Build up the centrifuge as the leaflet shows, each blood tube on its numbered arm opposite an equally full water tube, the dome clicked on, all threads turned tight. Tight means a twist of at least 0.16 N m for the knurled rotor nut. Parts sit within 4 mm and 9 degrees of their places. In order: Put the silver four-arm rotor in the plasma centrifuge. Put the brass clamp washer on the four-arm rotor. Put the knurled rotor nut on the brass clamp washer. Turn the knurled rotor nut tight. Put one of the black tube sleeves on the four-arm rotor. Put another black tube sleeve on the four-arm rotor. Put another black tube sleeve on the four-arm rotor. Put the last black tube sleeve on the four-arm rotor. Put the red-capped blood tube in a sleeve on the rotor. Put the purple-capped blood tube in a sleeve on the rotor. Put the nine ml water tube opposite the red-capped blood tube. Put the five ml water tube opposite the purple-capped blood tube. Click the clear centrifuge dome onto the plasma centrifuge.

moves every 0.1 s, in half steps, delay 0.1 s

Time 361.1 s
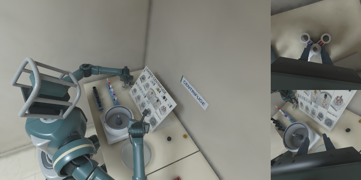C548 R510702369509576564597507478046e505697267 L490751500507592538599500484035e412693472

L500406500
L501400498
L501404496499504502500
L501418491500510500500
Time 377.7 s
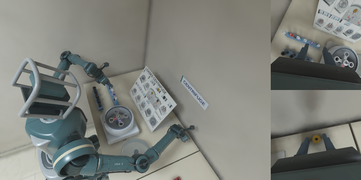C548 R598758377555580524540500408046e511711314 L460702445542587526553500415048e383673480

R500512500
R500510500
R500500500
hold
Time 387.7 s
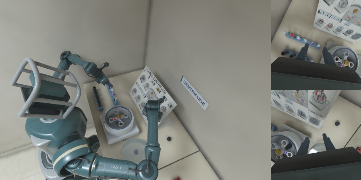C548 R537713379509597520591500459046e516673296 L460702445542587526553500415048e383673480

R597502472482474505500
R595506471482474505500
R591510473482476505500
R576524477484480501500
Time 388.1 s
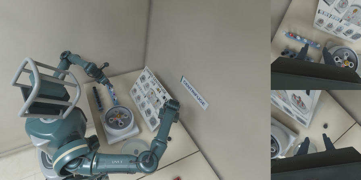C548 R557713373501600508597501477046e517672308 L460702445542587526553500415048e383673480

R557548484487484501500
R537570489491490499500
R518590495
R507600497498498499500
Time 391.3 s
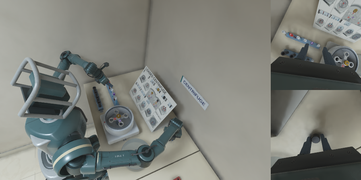C548 R567760370500600500599500487027e516693316 L460702445542587526553500415048e383673480

hold
R500494500
R500484500
R500466500
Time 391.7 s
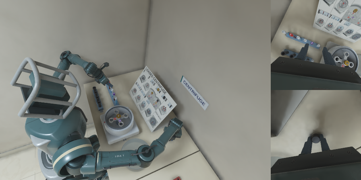C548 R567759370500600500599500487027e516692316 L460702445542587526553500415048e383673480

R500444500
R500422500
R502404501
R502396501
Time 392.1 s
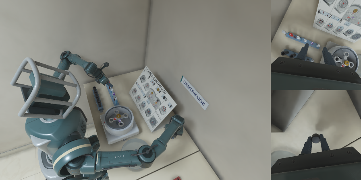C548 R567746370500600500599500487027e517685313 L460702445542587526553500415048e383673480

R499394502
R491402503500496500500
R479418505500492500500
R462442510500484500500
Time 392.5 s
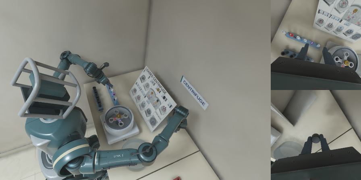C548 R566724370500600500599500489027e517675312 L460702445542587526553500415048e383673480

R443464516500476500500
R426482522500470500500
R417494525502466501500
R415498524501464503500
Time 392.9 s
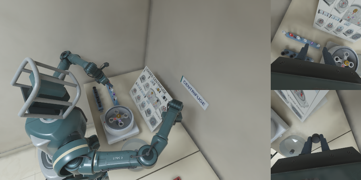C548 R553718374501600500600499508027e517674307 L460702445542587526553500415048e383673480

R415500524499464502500e498492489
R414500526500464500500e499494494
R413498525502464501500e500498500
R413498525501464503500
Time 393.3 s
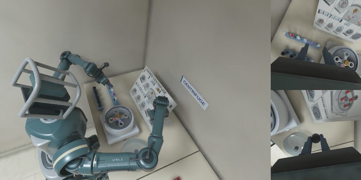C548 R534718379501600500594499534027e517673305 L460702445542587526553500415048e383673480

R414500526500464500500
R413500527500464500500
R413498525502464501500
R413498525502464501500
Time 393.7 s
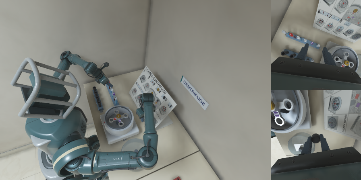C548 R515718384500600500582500558027e517672309 L460702445542587526553500415048e383673480

R415498524500464500500
R414500526499464502500
R413498525499464502500
R415500524502464501500
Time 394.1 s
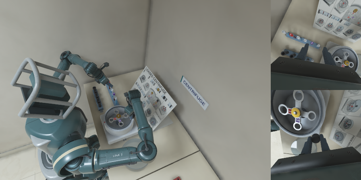C548 R497718389500600500563500578027e516672317 L460702445542587526553500415048e383673480

R421502523502466501500
R430506520500472500500
R447510514500478500500
R467512509500486500500
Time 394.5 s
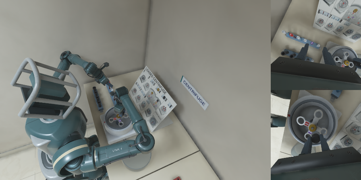C548 R480718393500600500543500590027e514672326 L460702445542587526553500415048e383673480

R488512504
R496508502
R500504500
R500502500
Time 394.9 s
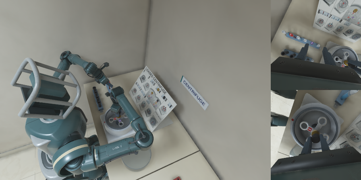C548 R478720394500600500540500592027e514673328 L460702445542587526553500415048e383673480

hold
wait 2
R498502499
R498506499
R499510497
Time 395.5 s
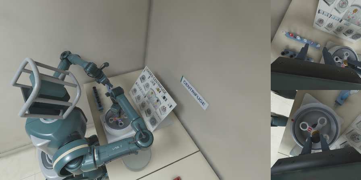C548 R477721394500600500540500592027e514673328 L460702445542587526553500415048e383673480

R499512497
R498512499
R499512502
R500512500
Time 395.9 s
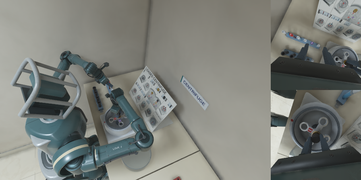C548 R477723393500600500540500592027e514675328 L460702445542587526553500415048e383673480

R500500500
hold
hold
hold
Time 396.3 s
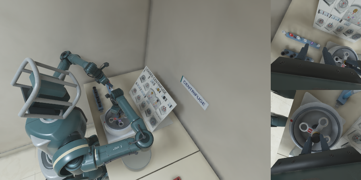C548 R477724393500600500540500592027e514675328 L460702445542587526553500415048e383673480

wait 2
R500500500500542500500
R500500500499584502500
R500500500499602502500
R502500501499604502500
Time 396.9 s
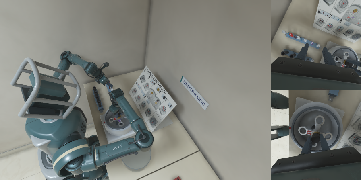C548 R477724393500600500578500563027e514674327 L460702445542587526553500415048e383673480

R502500501499604502500
R502500501499604502500
R502500501499606502500
R502500501499606502500e498484499
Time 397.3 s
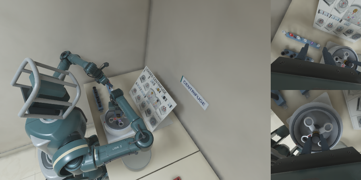C548 R477724393500600500600500491027e514673327 L460702445542587526553500415048e383673480

R503500502499604502500
R503500502499604502500
R503500502499604502500
R503500502499606502500
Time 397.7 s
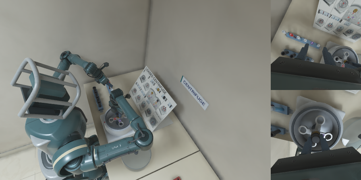C548 R477724393500600500565500424027e514670327 L460702445542587526553500415048e383673480

R504500501499606502500
R504500501499604502500
R504500501499604502500
R504500501497604501500
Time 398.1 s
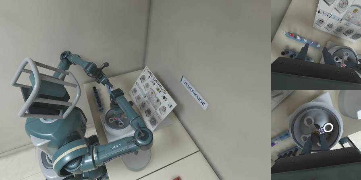C548 R477724394499600501494500400027e513668327 L460702445542587526553500415048e383673480

R504500501497606501500e497478498
R506500499497598501500
R504500498497562501500
R504500498498524499500
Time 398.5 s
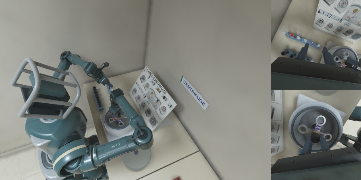C548 R477724394500600501436500423027e513665327 L460702445542587526553500415048e383673480

hold
hold
R500500500500500500500
hold
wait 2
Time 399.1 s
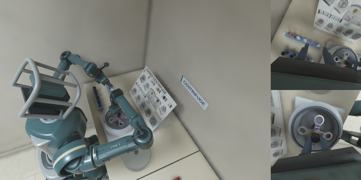C548 R477724394500600501433501425027e513665327 L460702445542587526553500415048e383673480

R500500500500500500510
hold
hold
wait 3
R500500500500496500500
